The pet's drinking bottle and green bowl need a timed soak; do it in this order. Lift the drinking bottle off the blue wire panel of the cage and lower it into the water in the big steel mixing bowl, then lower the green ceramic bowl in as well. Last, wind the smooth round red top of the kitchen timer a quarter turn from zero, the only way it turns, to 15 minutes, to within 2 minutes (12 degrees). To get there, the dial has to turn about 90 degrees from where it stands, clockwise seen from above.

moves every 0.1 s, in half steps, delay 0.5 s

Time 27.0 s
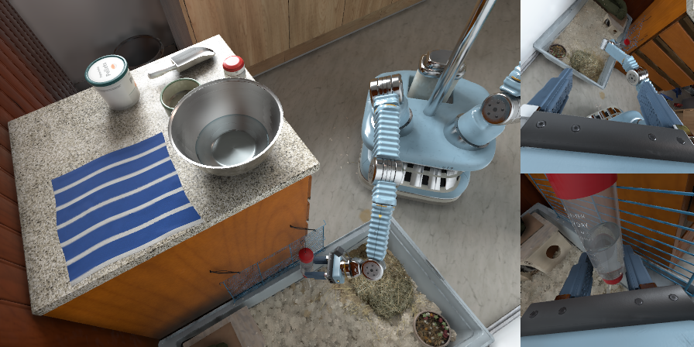C558 R512799328409539513521517596045e580741392 L687668370426556463437461568094e711651467

R534494518501500497500
R545494525503500497500
R541496526503500497500
R538496523
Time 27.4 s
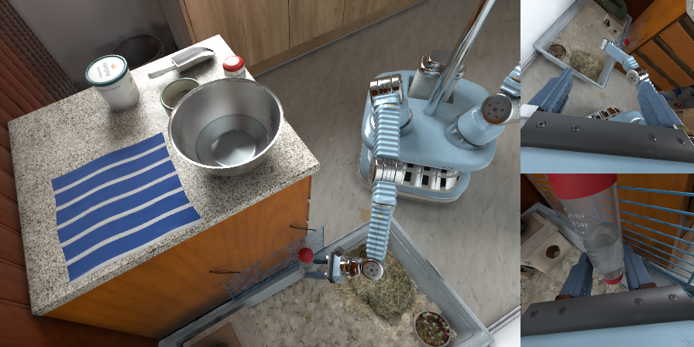C558 R512799328409539512520517597045e580741392 L687668370426556463437461568094e711651467

R530498519501502497500
R519498512
R506498506502500499511
hold
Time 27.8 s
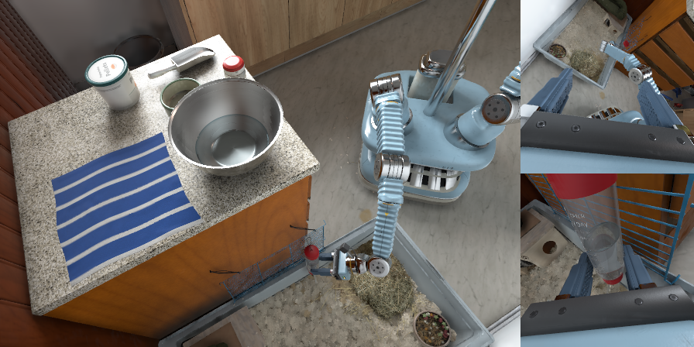C558 R519799332410541512520515597045e584730391 L687668370426556463437461568094e711651467

R500498500500500500500
hold
hold
hold
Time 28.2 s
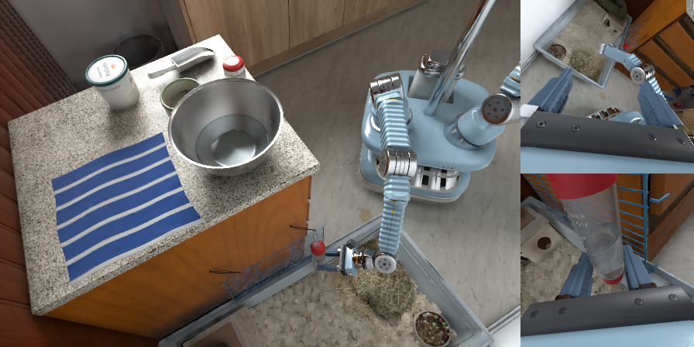C558 R523799335410542513521514597045e586726391 L687668370426556463437461568094e711651467

hold
hold
R500494500
hold
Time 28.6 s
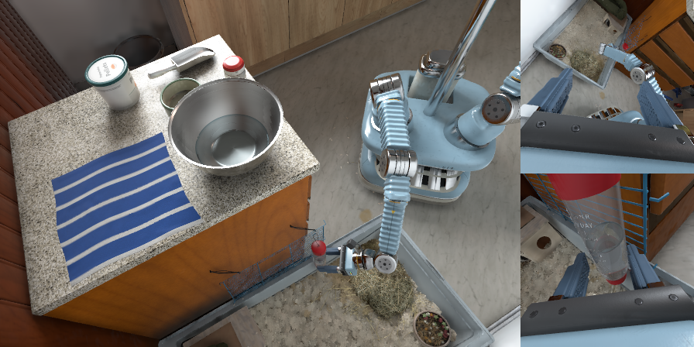C558 R523799335410542513520513597056e586727391 L687668370426556463437461568094e711651467

hold
hold
R498498505503504508500
R496498508507508514496
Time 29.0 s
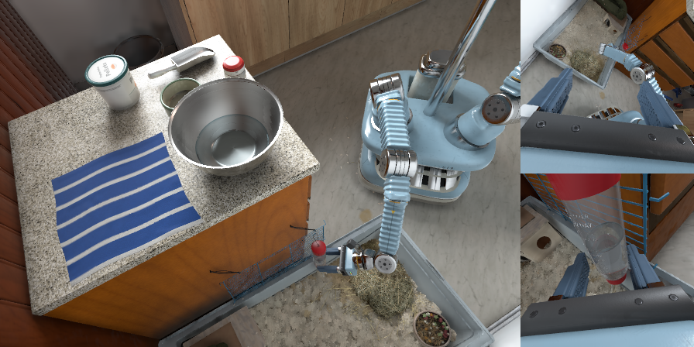C558 R523799335410542513521513597056e586726391 L687668370426556463437461568094e711651467

R493500509510508518500
R493500509510508516500
R496500506506506511500
hold
